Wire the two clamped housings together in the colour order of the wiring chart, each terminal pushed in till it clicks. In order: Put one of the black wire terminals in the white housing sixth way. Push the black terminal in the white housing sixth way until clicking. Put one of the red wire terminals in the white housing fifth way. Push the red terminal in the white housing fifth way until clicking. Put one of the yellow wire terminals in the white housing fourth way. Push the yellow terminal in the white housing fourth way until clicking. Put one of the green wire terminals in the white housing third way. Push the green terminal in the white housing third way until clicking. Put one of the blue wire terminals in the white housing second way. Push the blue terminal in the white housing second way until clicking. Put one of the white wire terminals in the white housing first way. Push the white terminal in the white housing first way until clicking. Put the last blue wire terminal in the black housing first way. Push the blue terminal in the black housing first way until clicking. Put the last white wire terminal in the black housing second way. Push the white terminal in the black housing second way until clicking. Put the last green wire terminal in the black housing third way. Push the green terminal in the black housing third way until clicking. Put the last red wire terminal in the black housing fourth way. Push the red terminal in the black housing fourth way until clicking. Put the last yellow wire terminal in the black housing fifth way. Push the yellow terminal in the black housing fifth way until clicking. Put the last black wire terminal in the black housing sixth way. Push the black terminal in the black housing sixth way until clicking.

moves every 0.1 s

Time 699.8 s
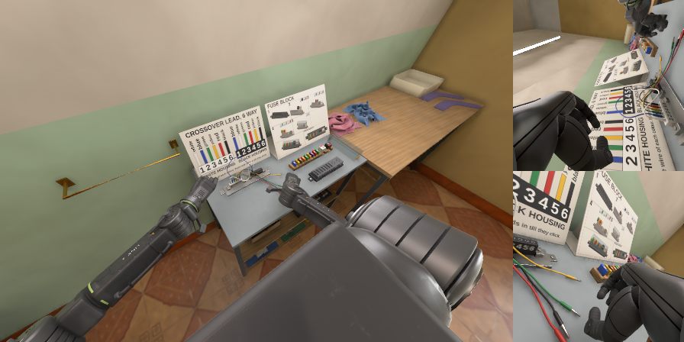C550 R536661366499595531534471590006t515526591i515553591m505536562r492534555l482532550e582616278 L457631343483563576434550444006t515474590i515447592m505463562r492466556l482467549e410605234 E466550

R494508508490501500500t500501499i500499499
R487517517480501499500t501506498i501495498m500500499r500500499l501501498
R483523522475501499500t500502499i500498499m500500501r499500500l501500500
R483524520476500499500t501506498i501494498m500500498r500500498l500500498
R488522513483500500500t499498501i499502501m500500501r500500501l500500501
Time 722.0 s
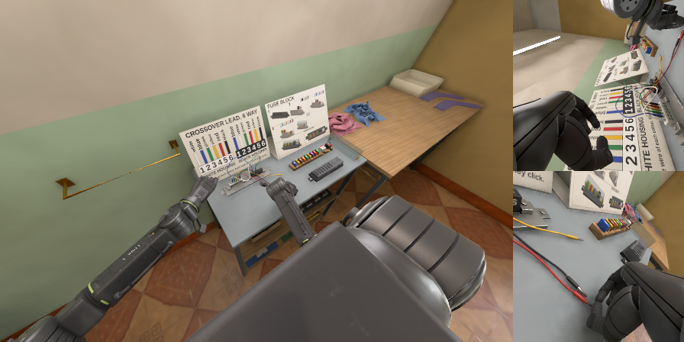C550 R535672357500600501566500575000t515532589i516546590m506537562r492534555l482533550e551627269 L457631343483563576434550444006t515474590i515447592m505463562r492466556l482467549e410605234 E466550

R500511499499500500500t499498502i499503502
R498507500
R496504501
R494501502
R493500503
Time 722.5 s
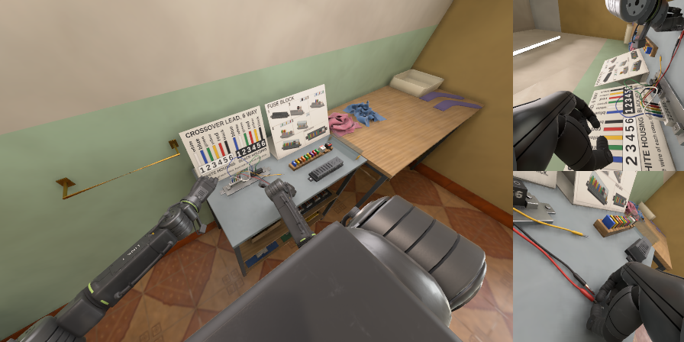C550 R533675358500600500566500575000t514530591i515548592m506537562r492534555l482533550e550627270 L457631343483563576434550444006t515474590i515447592m505463562r492466556l482467549e410605234 E466550

R492499504
R492499505
R492499506
R493499506
R494499505
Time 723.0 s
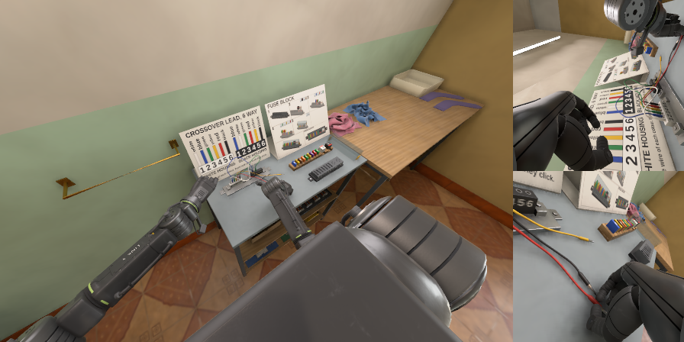C550 R530674360500600500566500575000t514530591i515548592m506537562r492534555l482533550e547627272 L457631343483563576434550444006t515474590i515447592m505463562r492466556l482467549e410605234 E466550

R496499503
R497499502
hold
hold
hold
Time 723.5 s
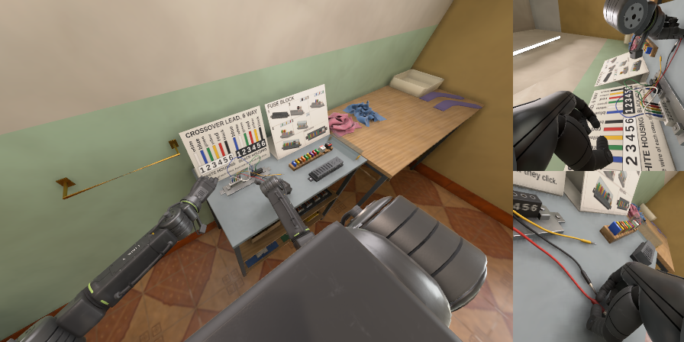C550 R529674361500600500566500575000t514530591i515548592m506537562r492534555l482533550e546627274 L457631343483563576434550444006t515474590i515447592m505463562r492466556l482467549e410605234 E466550

hold
R499500500
hold
R499500500
R499500500
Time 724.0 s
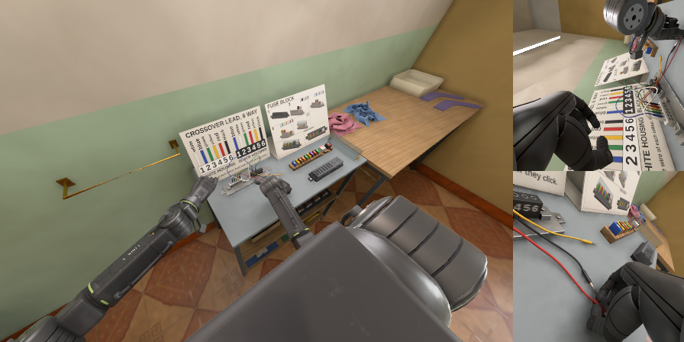C550 R529675361500600500566500575000t514530591i515548592m506537562r492534555l482533550e546627274 L457631343483563576434550444006t515474590i515447592m505463562r492466556l482467549e410605234 E466550

hold
hold
hold
Rt500503500i500498500
Rt500505500i500495500
